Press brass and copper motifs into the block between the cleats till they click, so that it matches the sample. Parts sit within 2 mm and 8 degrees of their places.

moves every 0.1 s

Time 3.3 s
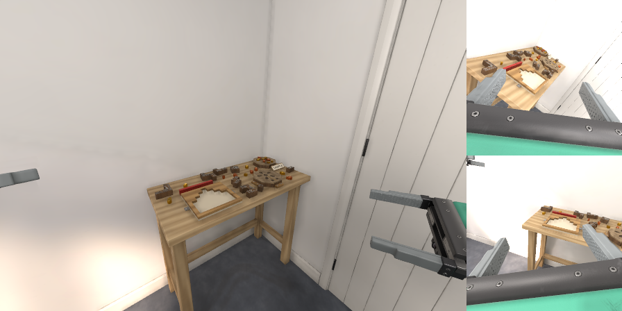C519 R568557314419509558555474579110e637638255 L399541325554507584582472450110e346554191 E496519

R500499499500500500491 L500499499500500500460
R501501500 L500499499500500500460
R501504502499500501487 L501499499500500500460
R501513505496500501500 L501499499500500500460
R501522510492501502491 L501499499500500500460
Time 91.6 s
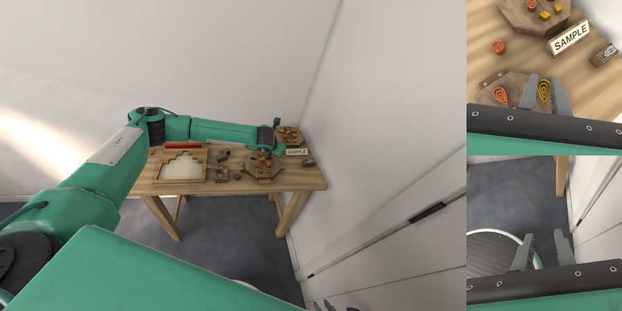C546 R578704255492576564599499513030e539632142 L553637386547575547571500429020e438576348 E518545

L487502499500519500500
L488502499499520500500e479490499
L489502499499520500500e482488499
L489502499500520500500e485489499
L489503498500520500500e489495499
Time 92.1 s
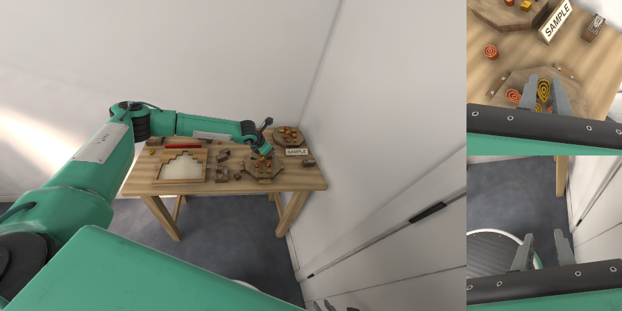C546 R578704255492576564599499513030e539632142 L547639385560575528542500409020e428572347 E518545

L489502498500519500500e488498498
L490502498500518500500
L492503498500516500500
L494501498500512500500
L495500498500508500500
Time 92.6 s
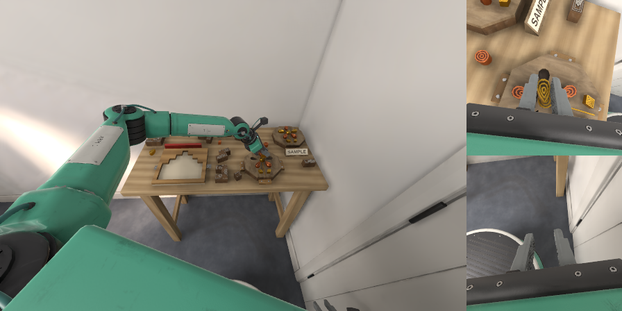C546 R578704255493576564599499513030e539632142 L543640385566575511516500401020e423574346 E518545

L498499498500505500500
hold
hold
hold
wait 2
L503499499
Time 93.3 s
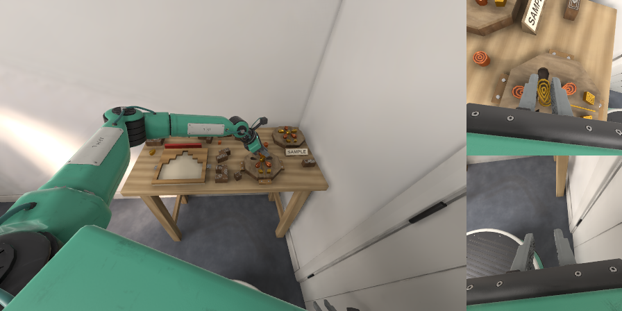C546 R578704255493576564599499513030e539632142 L542640385566575508513499401020e423575346 E518545

L506500500
L512501501
L515501501
L514503501
L510505500
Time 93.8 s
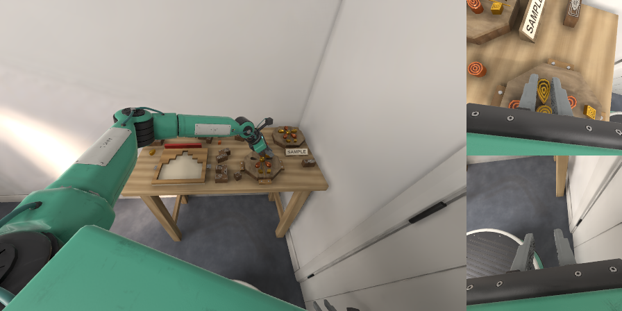C546 R578704255492576564599499513030e539632142 L548642386566575508513499401020e429576347 E518545

L505507500
L501507499
L499506500
L499505499
L500504499
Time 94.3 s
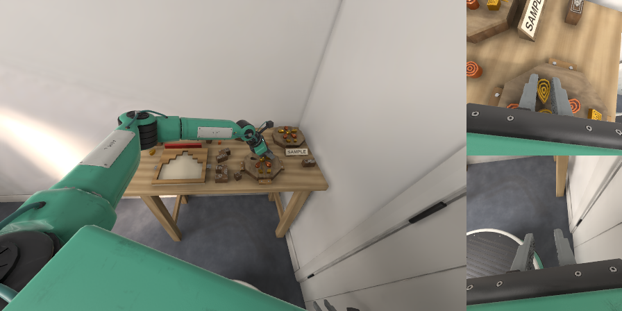C546 R578704255493576564599499513030e539632142 L549646386566575508513499401020e431579347 E518545

L500503499
hold
hold
L499500499500500500510
L499500499500500500508
hold
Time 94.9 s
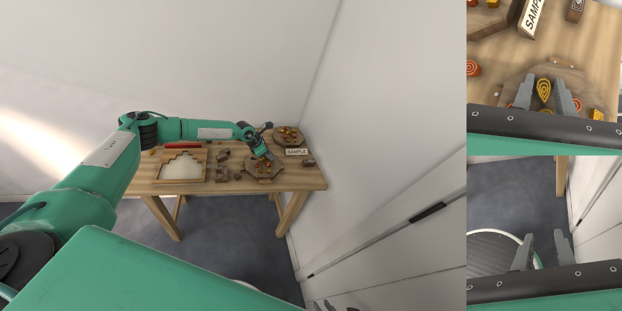C546 R578704255492576564599499513030e539632142 L549647386566575509513499401030e431579346 E518545

hold
L500497499
L500494499
L499492499
L498490499
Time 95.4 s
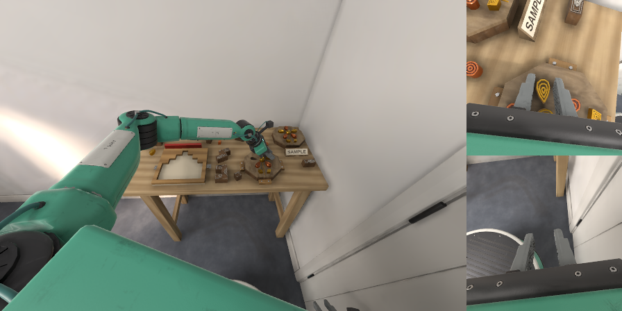C546 R578704255492576564599499513030e539632142 L549645386566575509513499401028e430579347 E518545

L498492499
L499495499
hold
L500498499500500500472
hold
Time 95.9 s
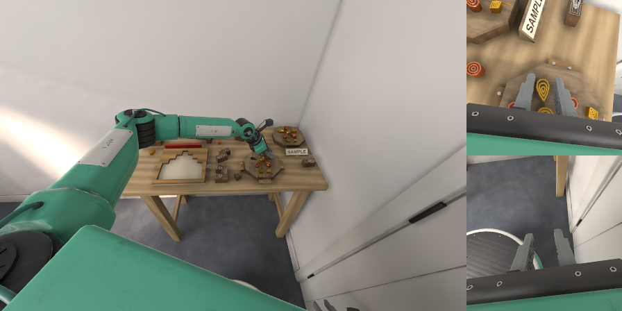C546 R578704255492576564599499513030e539632142 L549643386566575509514499401021e429577347 E518545

hold
hold
L500500499
L500502499
L500504499
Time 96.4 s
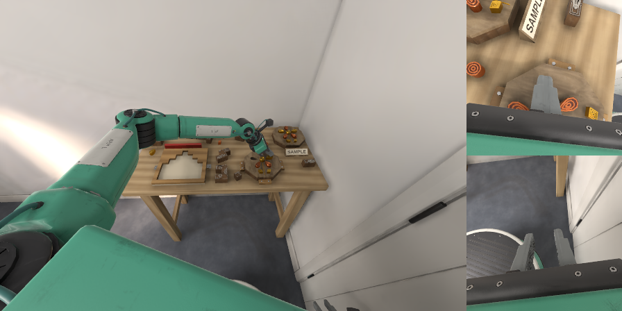C546 R578704255493576564599499513030e539632142 L549643386566575508514499401000e429578347 E518545

L500507499
L500509499
L499511499
L499514499
L499516499e505505500
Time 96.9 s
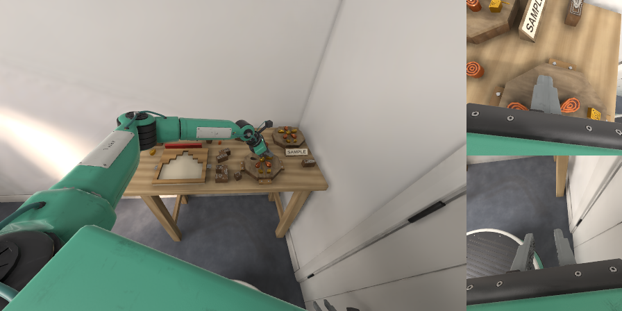C545 R578704256493576564599499513030e540633143 L549645387567574509514500401000e430580347 E518545

L499517499
hold
hold
L499513499
L499509499
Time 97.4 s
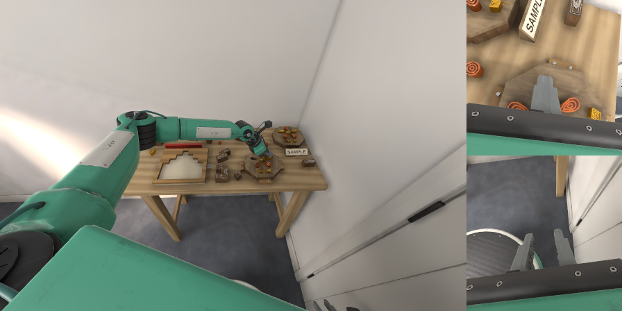C545 R578704256493576564599499513030e540633143 L549645387567573509514500401000e430579347 E518545

L499501499
L499491499
L499477499
L499464498
L499464498
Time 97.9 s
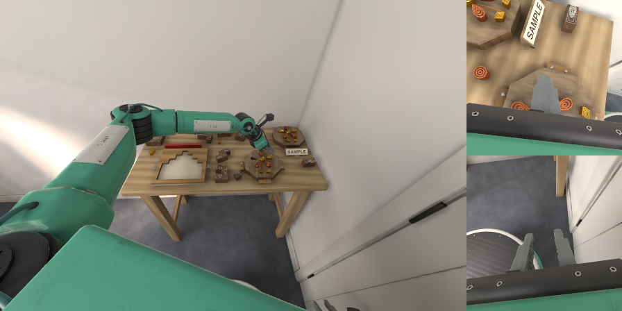C546 R578704255493576564599499513030e539632142 L548637386566575509514499401000e428574347 E518545

L500471499
L501481500
L501489500
hold
hold
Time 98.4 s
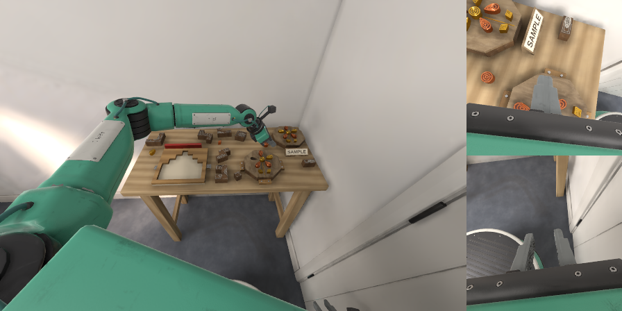C546 R578704255493576564599499513030e539632142 L549628386566575508513499401000e428570347 E518545

hold
B500500501
B502500507
B505501520
B508501536
B511502550
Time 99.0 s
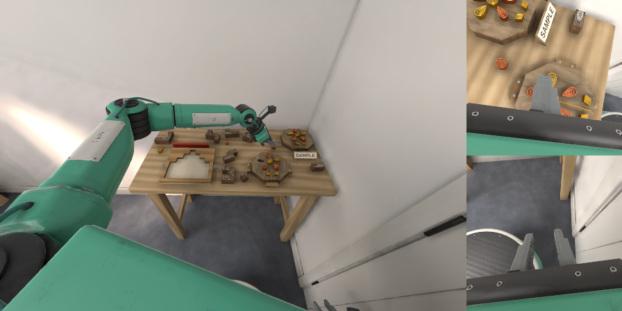C546 R578704255492576564599499513030e539633143 L549628386566575509513499401000e427570348 E518545

B513503561
B515503568
B516503574
B517504576
B516504576
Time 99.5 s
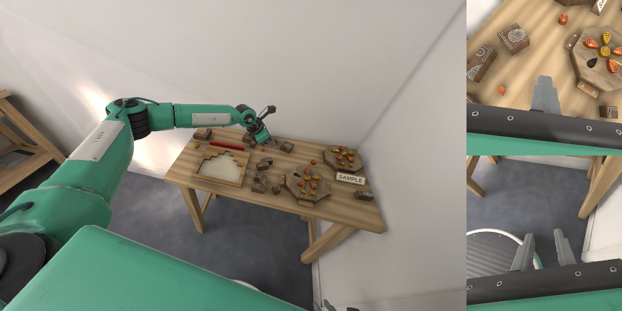C546 R578704255492576564599499513030e537633140 L548628386566575508513499401000e431570348 E518545

B515503571
B514503563
B512502552
B509502539
B505501525
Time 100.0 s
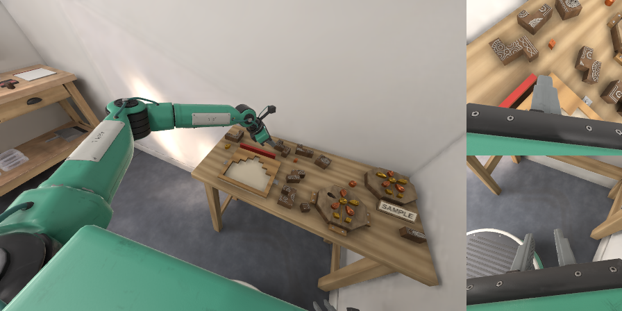C546 R578704255493576564599499513030e539632141 L549628386566575508513499401000e429570347 E518545

B502500511
L500498498
hold
hold
hold
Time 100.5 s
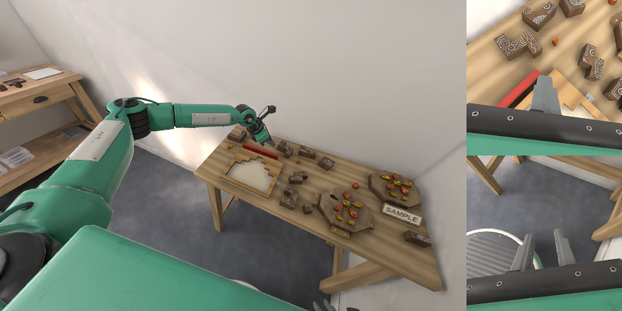C546 R578704255492576564599499513030e539632142 L549628386566575508513499401000e427569347 E518545

hold
hold
hold
E490501
E465503
E431506
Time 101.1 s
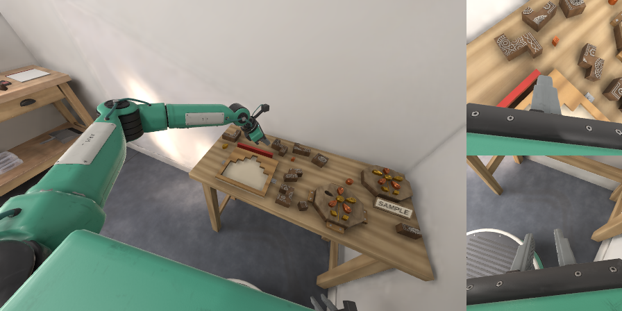C546 R576704260488576564598499520030e545632145 L537628389565575513520499402000e419569342 E514546

E400508
E383510
E384509
E404508
E439505
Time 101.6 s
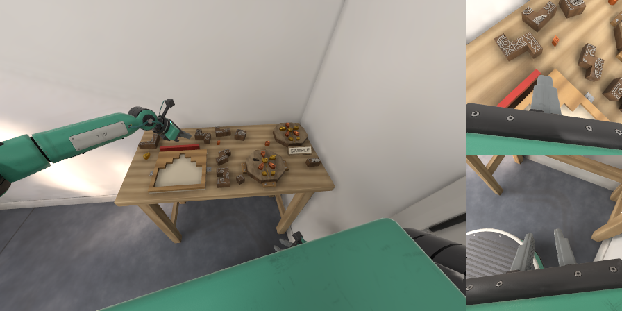C549 R546703295457576548573499568030e580631180 L447627384549575545568499427000e370568283 E482548

hold
hold
hold
hold
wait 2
L496500497500499500500
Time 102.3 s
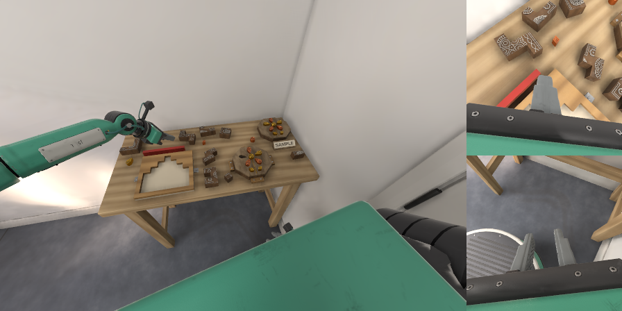C549 R542703298453576545568499573030e583631186 L436627380546575548573499432000e367568274 E479549

L489501494500497500510
L479502489500494500508
L470503485500491500506
L460505480500489500500
L453506477500487500511
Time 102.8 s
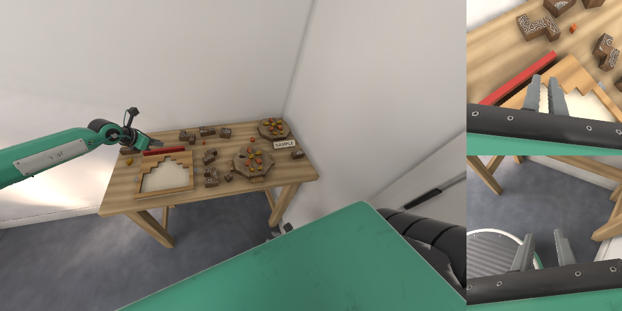C549 R542703298453576545568499573030e583631186 L421629373538575554582499443019e359567265 E479549

L450506476500486500500
L450507476500486501507e480495465
L450507476500486501500e482496465
L451507476500486500506e484497466
L453508478500486500500e487500469
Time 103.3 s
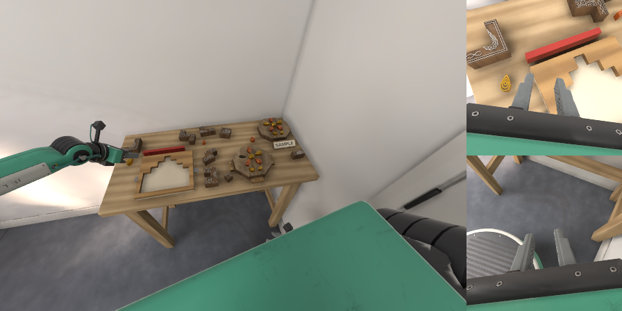C549 R542703298453576545568499573030e583631186 L395633362523575562594499466032e349565247 E479549

L458509483500486500507e491502476
L467512491500486501500
L477515499500486501504
L488516507500488501500
L495514511500490500500
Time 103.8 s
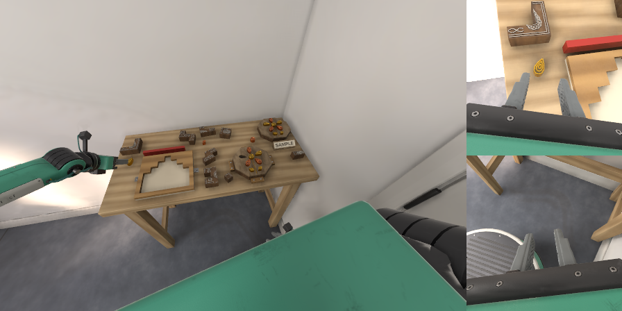C549 R542703298454576545568499573030e583631186 L381641360508575566599500488043e347568241 E479549

L499510510500493500500
L500506506500495500500
hold
L501500500500499501500
hold
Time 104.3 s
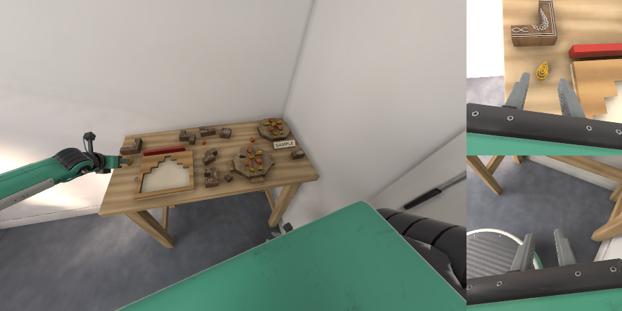C549 R542703298454576545568499573030e583631186 L381643363504575566600500495043e349571244 E479549

hold
L500501502500501500494
L499504505500502500490
L499508509500502500500
L500511512500502500500
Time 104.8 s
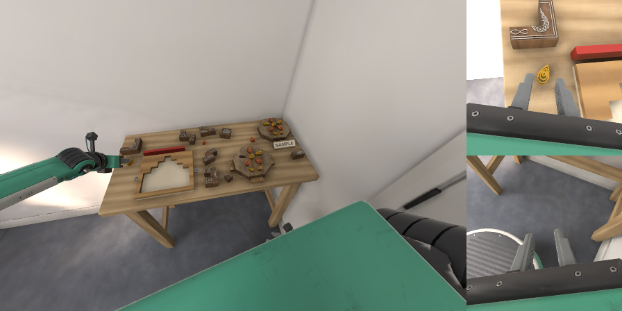C549 R542703298454576545568499573030e583631186 L380645365505575566600500493033e350572246 E479549

L501512512500502500500e507504515
L501511510e506504512
L501507508e505503510
L501505504
L501501502
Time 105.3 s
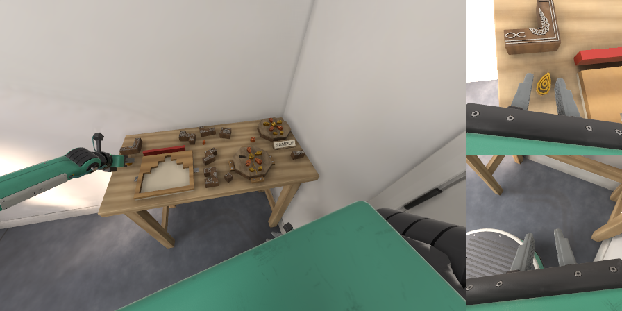C549 R542703298454576545568499573030e583631186 L380651370506575566600500491033e352574251 E479549

hold
hold
L501498500500500500483
hold
hold
hold
hold
L501499499500500500495
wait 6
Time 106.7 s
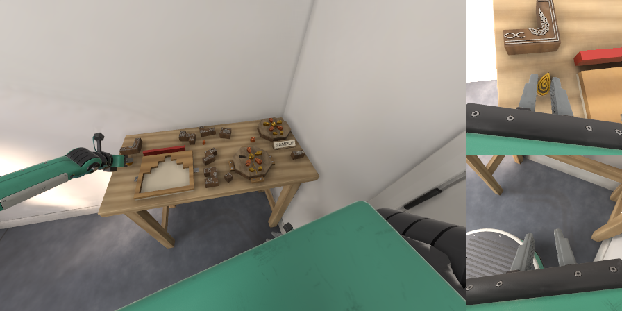C549 R542703298454576545568499573030e583631186 L380651370506575566600500491020e352574252 E479549

L501495499
L502490499
L503482499
L506477499500502500500
L513471500500504500500
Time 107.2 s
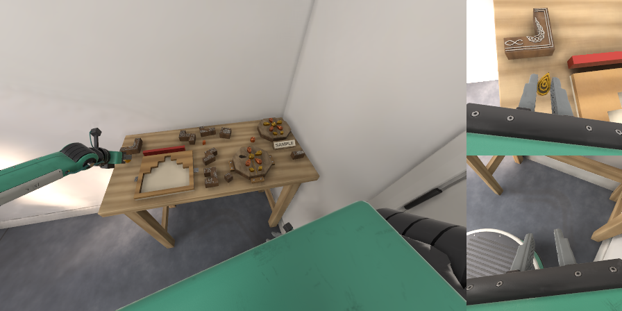C549 R542703298454576545568499573030e583631186 L382644370507575565599500489020e352571251 E479549

L522468501500507500500e500485503
L535471501500511500500e502484507
L545476501501514500500e504488510
L553484501500516500500e507495514
L557488502500517500500e510497519
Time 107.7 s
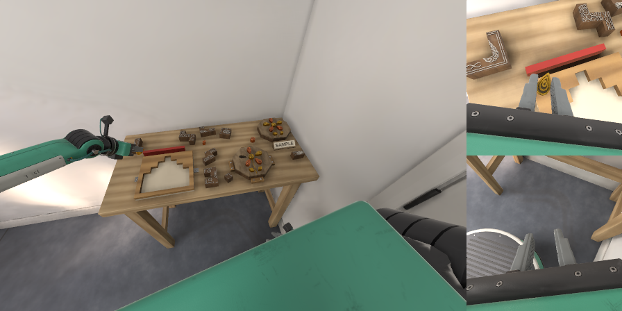C549 R542703298454576545568499573030e583631186 L402632371522575562595500467020e353566254 E479549

L559495502500517500500e513500523
L561498501500517500500e515502525
L561499501500517500500e517503526
L560500500500517500500e518505526
L559499500500517500500e519506525
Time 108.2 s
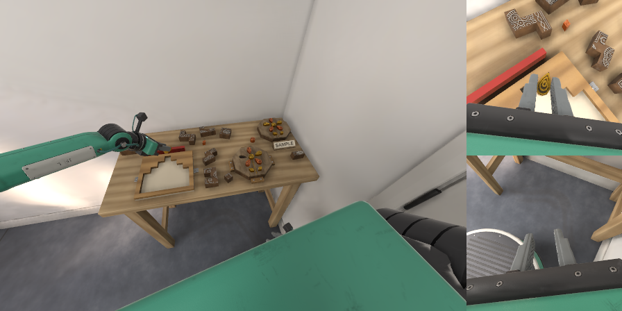C549 R542703298453576545568499573030e583631186 L433632371539575553580500441020e361565267 E479549

L560500500500517500500e522507527
L559499501500517500500
L559500500500517500500
L559499500500517499500
L558500500500517499500
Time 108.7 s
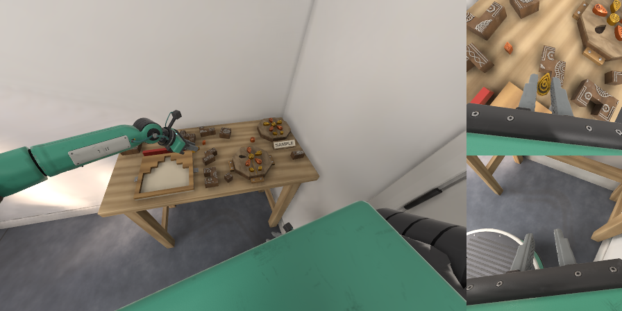C549 R542703298453576545568499573030e583631186 L461632372552575540561500421020e373570280 E479549

L558500500500517500500
L558500500501517500500
L555501499501517500500
L550503499500517500500
L545504499500517500500
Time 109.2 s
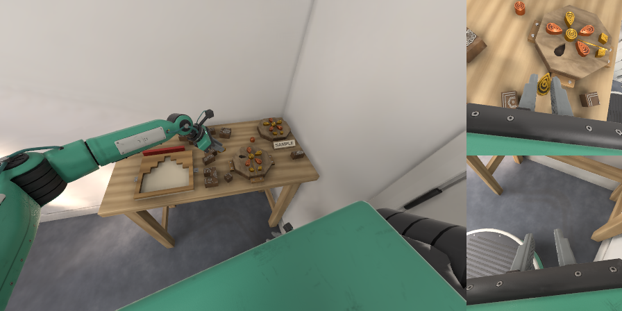C549 R542703298453576545568499573030e583631186 L490633372562575522534500406020e392577293 E479549

L539506498500516500500
L532506498500514499500
L525505498500512499500
L517503498501508500500
L510502498501505500500
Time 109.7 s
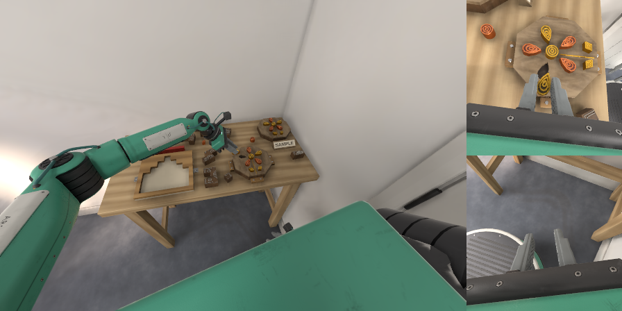C549 R541703298453576545568499573030e583631186 L505636371566575507511500401020e407583299 E479549

L504500499
L501499499500501500500
hold
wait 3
L498499499
hold
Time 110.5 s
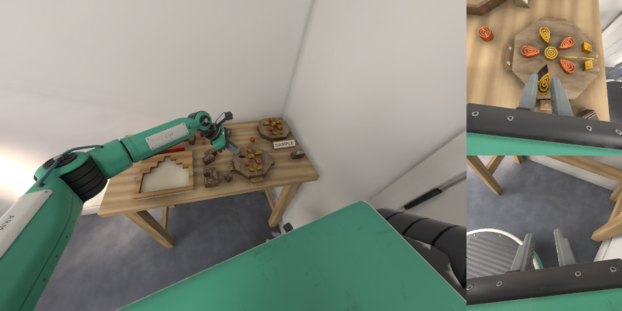C549 R541703298453576545568499573030e583631186 L506637371566575506509500400020e409584299 E479549

hold
hold
L503500500
L507501500
L512503500
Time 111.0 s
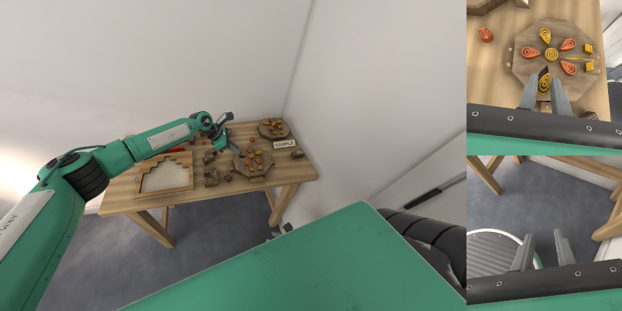C549 R541703298453576545568499573030e583631186 L508637372566575506509500400020e410584299 E479549

L515504500
L514506500
L510507500
L506508499
L502508499
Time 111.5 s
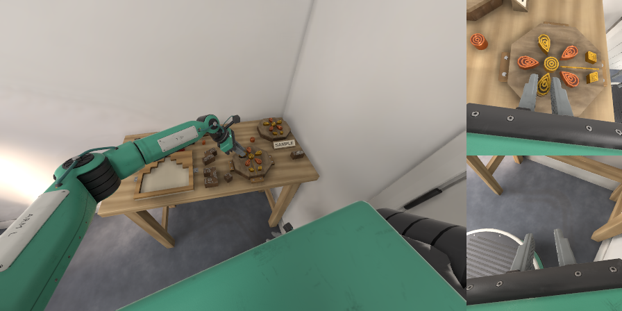C549 R541703298453576545568499573030e583631186 L514642372566575505509500400020e416586300 E479549

L500507499
L499506499
L499504499
L500503499
L500501499
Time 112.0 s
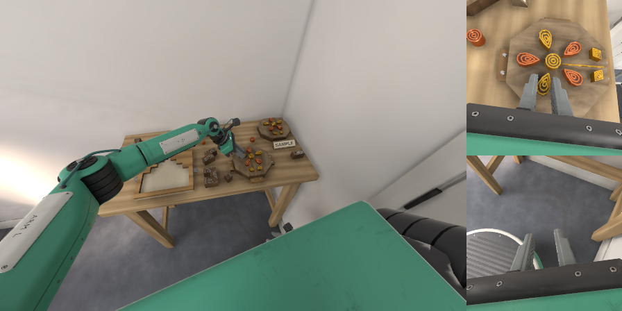C549 R541703298453576545568499573030e583631186 L514645372566575505509500400020e417588300 E479549

hold
hold
L500499499500500500510
L500499499500500500508
hold
hold
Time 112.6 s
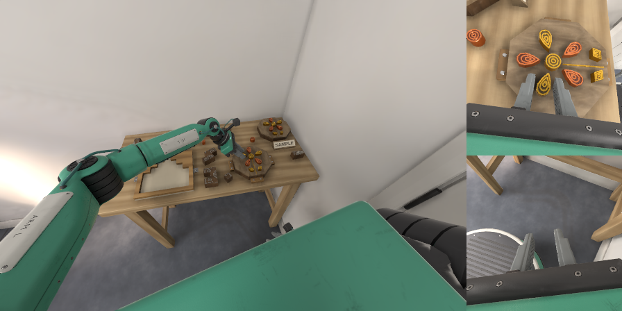C549 R541703298453576545568499573030e583631186 L514645372566575506509500400028e417588300 E479549

L499497498
L499494498
L500492499e499491502
L502491499e502493503
L502492499
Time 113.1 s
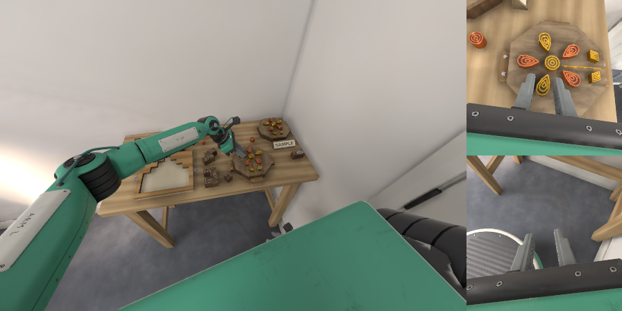C549 R541703298453576545568499573030e583631186 L514642372566575506509500400028e416586301 E479549

L501495499
hold
hold
L500499499500500500472
hold
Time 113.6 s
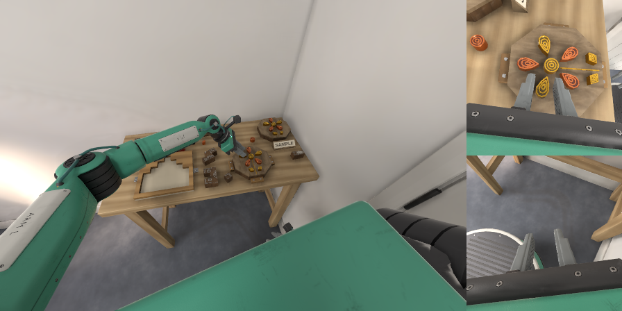C549 R541703298453576545568499573030e583631186 L514641372566575505509500400023e417586301 E479549

hold
hold
L499500498
L499502499
L499505499
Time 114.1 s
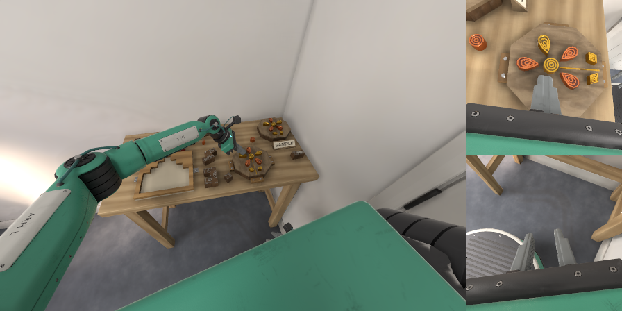C549 R541703298453576545568499573030e583631186 L514642372566575505509500400000e417586301 E479549

L500508499
L500509499
L500512499
L500514499
L500516499
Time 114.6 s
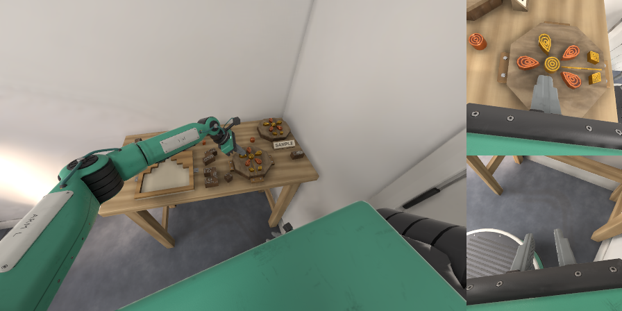C549 R541703298453576545568499573030e583631187 L514643373567574506509500400000e417588302 E479549

hold
L500516498
L500516499
hold
hold
L500513499
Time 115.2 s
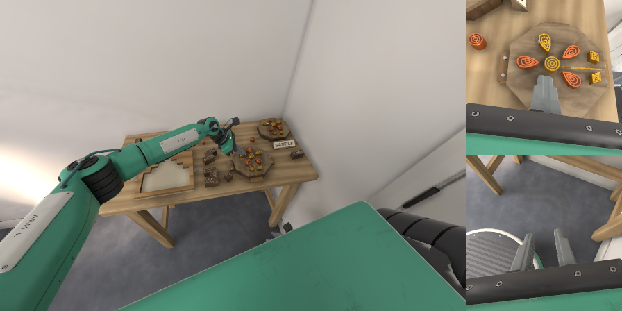C549 R541703299453576545568499573030e583631187 L514643373567574506509500400000e417588302 E479549

L500510499
L500504499
L500496499499500502510
L500485499500500502509
L500474498501500501522
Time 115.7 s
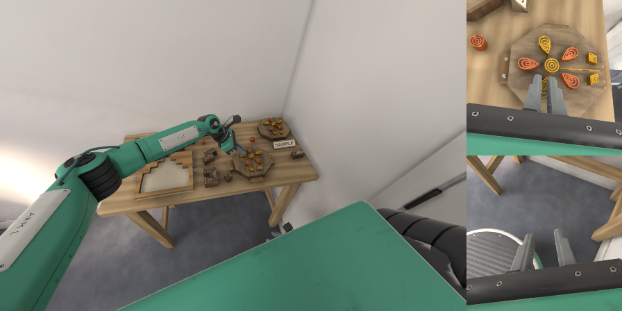C549 R541703298453576545568499573030e583631186 L514641372566575505509499400009e417586301 E479549

L499465496
L498463494500500501538
L497461492
L496461489500500501526
L496465487
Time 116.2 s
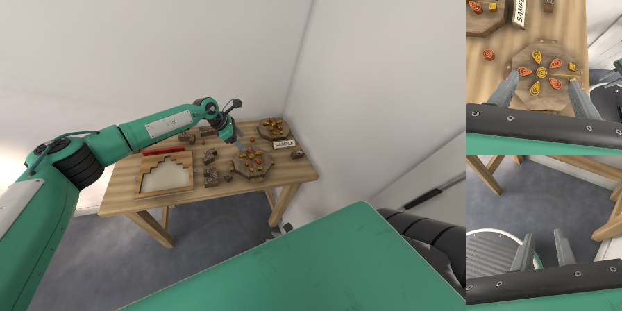C549 R541703298453576545568499573030e583631186 L513621369565576506509500400074e411574302 E479549

L496471487500500501507
L497481489
L498488492
L499494495
L499497498
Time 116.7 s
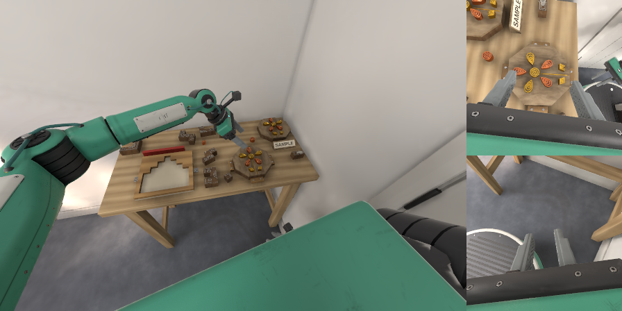C549 R541703298453576545568499573030e583631186 L512613365564577506509500400080e407568301 E479549

hold
hold
hold
hold
hold
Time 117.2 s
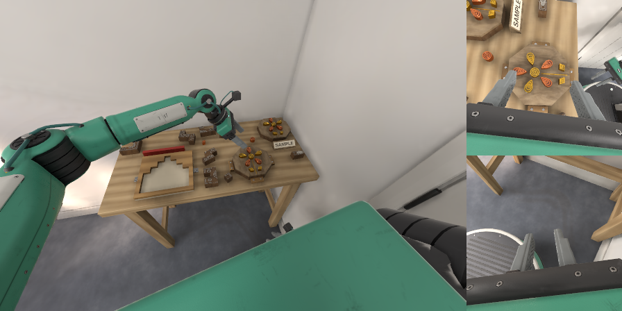C549 R541703298453576545568499573030e583631186 L512613365564577506509500400080e407569301 E479549

hold
hold
hold
hold
hold
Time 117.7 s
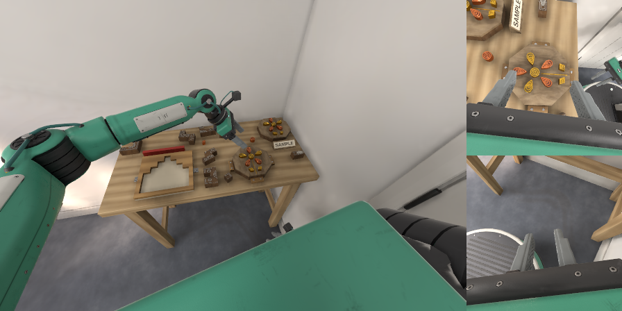C549 R541703298453576545568499573030e583631186 L512613365564577506509500400080e407569301 E479549

done
